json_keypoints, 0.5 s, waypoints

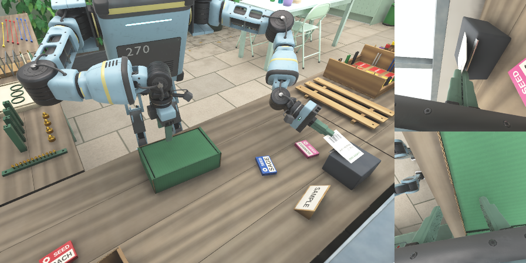R 448 -60 116, -4 -1 -100, 100 8 -4, 64. L 673 466 102, 87 42 -26, -27 -6 -96, 0. Base. Camera 1037 -188 634, -69 29 -66, 39 92 0
{"right": {"points": [453.6, -58.8, 236.1, 406.3, -63.0, 118.1, 490.3, -56.5, 114.4]}, "left": {"points": [568.3, 416.2, 134.1, 670.1, 465.6, 92.7, 675.4, 466.7, 112.0]}, "base": [0.0, 0.0, 0.000]}

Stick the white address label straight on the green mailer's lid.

{"right": {"points": [453.5, -58.6, 235.6, 406.2, -62.8, 117.6, 490.3, -56.2, 113.9]}, "left": {"points": [546.9, 411.9, 186.5, 648.6, 461.2, 145.1, 653.9, 462.3, 164.4]}}
